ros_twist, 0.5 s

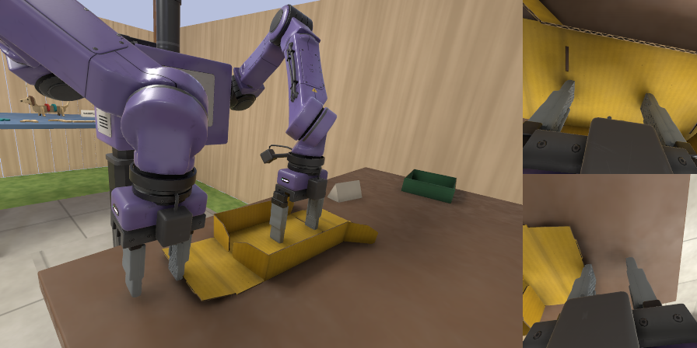R 489 -242 23, -13 -2 -99, -6 -100 3, 44. L 513 34 14, 0 0 -100, -10 -100 0, 93. Base. Camera 772 -368 254, -65 71 -27, 72 69 10

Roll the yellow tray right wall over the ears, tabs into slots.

right_twist: {linear: {x: 0.002, y: 0.069, z: 0.087}, angular: {x: -0.02, y: -0.18, z: -0.06}}
right_gripper: {position: 0.046}
left_twist: {linear: {x: 0.000, y: 0.000, z: 0.000}, angular: {x: 0.00, y: 0.00, z: 0.00}}
left_gripper: {position: 0.094}
cmd_vel: {linear: {x: 0.000, y: 0.000}, angular: {z: 0.002}}
